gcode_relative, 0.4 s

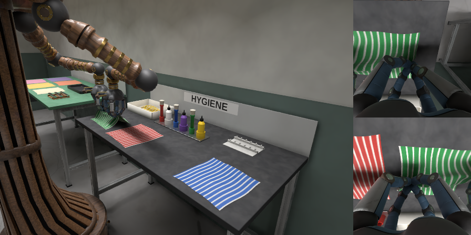R 448 -7 65, 0 0 -100, 71 70 0, 1, tips 0 -15 173, 13 -4 172, -1 6 171, -11 -1 172. L 446 179 64, 0 0 -100, -71 71 0, 0, tips 0 3 181, 15 0 172, 4 -11 174, -9 -6 183. Base. Camera -206 -1243 529, 66 67 -33, 72 -70 2

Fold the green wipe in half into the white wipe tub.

T1 G91 G1 X0.4 Y-0.5 Z6.5 A0.0 B0.0 C0.0 S0.0
T2 G91 G1 X0.3 Y-0.5 Z6.3
